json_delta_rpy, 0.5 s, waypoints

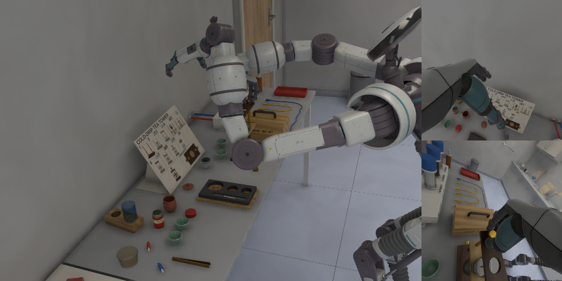R 857 50 274, 0 1 -100, -12 -99 -1, 18, tips 23 37 153, 33 74 154, 9 77 154. L 756 508 602, 54 -33 -77, -52 -85 0, 119, tips 21 14 152, 30 -130 154, 6 -130 154. Base. Camera -614 1602 1189, 67 -58 -47, -68 -72 -8

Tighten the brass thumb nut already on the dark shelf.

{"right": {"position": {"x": -2.0, "y": -0.5, "z": 0.0}, "rotation": {"roll": -0.5, "pitch": 0.3, "yaw": -21.9}, "grip": 0.03, "thumb": {"thumb_x": -1.3, "thumb_y": 11.2, "thumb_z": -2.6}, "index": {"index_x": -1.3, "index_y": -5.2, "index_z": -1.7}, "middle": {"middle_x": -1.0, "middle_y": -4.4, "middle_z": -1.1}}, "left": {"position": {"x": -0.7, "y": -1.2, "z": 0.6}, "rotation": {"roll": 0.0, "pitch": 0.0, "yaw": -0.1}, "thumb": {"thumb_x": -0.1, "thumb_y": 0.0, "thumb_z": 0.0}, "index": {"index_x": 0.0, "index_y": 0.1, "index_z": 0.0}, "middle": {"middle_x": 0.0, "middle_y": 0.1, "middle_z": 0.0}}}
